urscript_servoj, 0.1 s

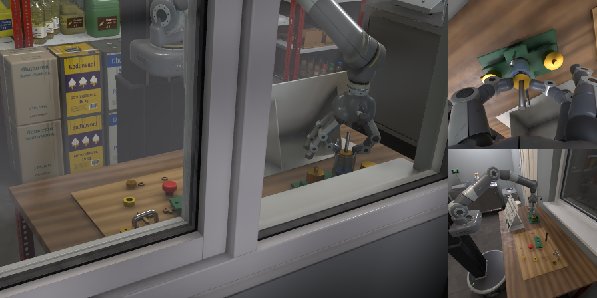R joints -25 57 -20 63 -4 75 109, 735 175 942, -2 -3 -100, -56 -83 3, 29, tips 0 -29 158, 30 100 173, 0 23 160, -30 100 173. Torso joints 802. Base. Camera 1800 -945 1641, -75 51 -43, 54 84 6
servoj([-0.4395, 0.9947, -0.3422, 1.1066, -0.0713, 1.3120, 1.9024])
rq_move(207)
set_thumb([0.000, -0.029, 0.158])
set_index([0.030, 0.100, 0.173])
set_middle([0.000, 0.023, 0.160])
set_ring([-0.030, 0.100, 0.173])
set_torso([0.802])
set_base([0.000, 0.000, 0.0000])

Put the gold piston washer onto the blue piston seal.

servoj([-0.4397, 0.9943, -0.3425, 1.1054, -0.0721, 1.3141, 1.9021])
rq_move(204)
set_thumb([0.000, -0.031, 0.158])
set_index([0.030, 0.101, 0.173])
set_middle([0.000, 0.025, 0.160])
set_base([0.000, 0.000, 0.0001])
